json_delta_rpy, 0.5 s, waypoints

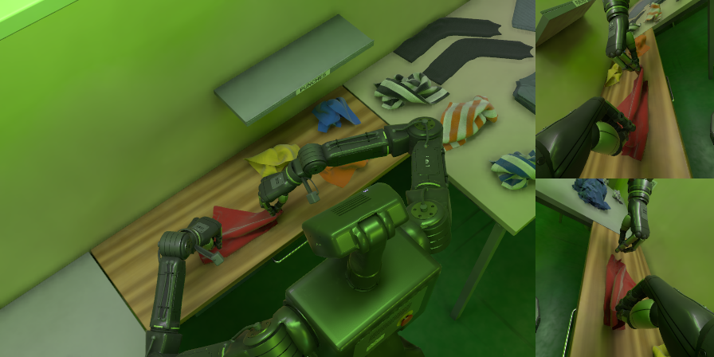R 434 -80 889, 1 5 -100, 47 88 5, 0, tips 15 41 125, 23 50 125, 6 46 125, -11 43 56, -22 42 51. L 450 114 889, 2 -5 -100, -43 90 -6, 0, tips 14 -49 118, 28 -51 126, 2 -47 125, -10 -41 61, -21 -40 55. Base. Camera -325 439 2433, 46 -31 -83, -62 -79 -5

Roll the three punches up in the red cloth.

{"right": {"position": {"x": 0.7, "y": -0.4, "z": -0.3}, "thumb": {"thumb_x": 2.6, "thumb_y": 24.9, "thumb_z": -10.6}, "index": {"index_x": -3.3, "index_y": -11.9, "index_z": -5.2}, "middle": {"middle_x": -1.8, "middle_y": -8.9, "middle_z": -5.4}, "ring": {"ring_x": -0.1, "ring_y": -0.1, "ring_z": 0.4}, "little": {"little_x": 0.5, "little_y": 0.0, "little_z": -0.1}}, "left": {"position": {"x": 58.3, "y": -33.0, "z": -1.8}, "rotation": {"roll": 0.0, "pitch": -0.1, "yaw": -9.7}, "grip": 0.38, "thumb": {"thumb_x": -2.4, "thumb_y": 28.7, "thumb_z": 4.4}, "index": {"index_x": 0.1, "index_y": -22.6, "index_z": 2.0}, "middle": {"middle_x": 0.2, "middle_y": -24.3, "middle_z": 0.6}, "ring": {"ring_x": 0.0, "ring_y": 1.0, "ring_z": 5.0}, "little": {"little_x": -0.1, "little_y": 0.3, "little_z": 2.8}}}
